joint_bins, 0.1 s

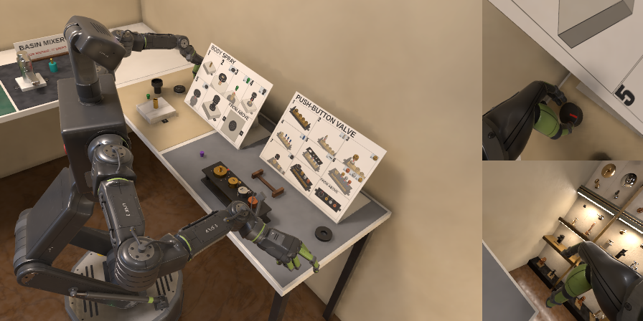R joints 75 91 -88 117 16 -67 98, 464 -544 127, 37 -29 -88, 59 -66 47, 95, tips 15 -9 124, 24 99 126, 6 103 126, -10 40 66, -21 40 59. L joints 90 70 -107 54 116 -42 -28, 539 591 46, -1 1 -100, -100 4 1, 43, tips 15 -18 124, 24 -76 126, 6 -76 126, -10 -40 66, -21 -39 60. Torso joints 380. Base. Camera 37 -1032 1037, 32 68 -66, 93 -36 8

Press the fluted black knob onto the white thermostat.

128 128 128 128 128 128 128 255 128 128 128 128 128 128 128 128 128 128 128 128 128 128 128 125 127 129 127 130 130 126 217 128 129 128 128 127 128 128 127 128 128 128 128 128 128 128 128 128 128 128
